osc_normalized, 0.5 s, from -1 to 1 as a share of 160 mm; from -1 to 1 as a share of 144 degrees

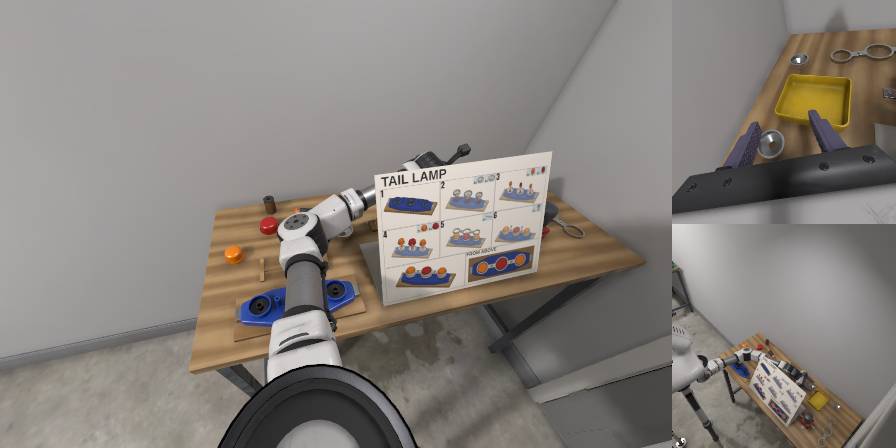R 829 -491 77, 42 -72 -55, -87 -49 -1, 66. Base. Camera 250 -13 539, 69 -11 -71, -16 -99 0

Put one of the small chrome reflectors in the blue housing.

[0.186, 0.106, -0.167, 0.000, 0.000, 0.000, -0.21, 0.000, 0.000, 0.000]
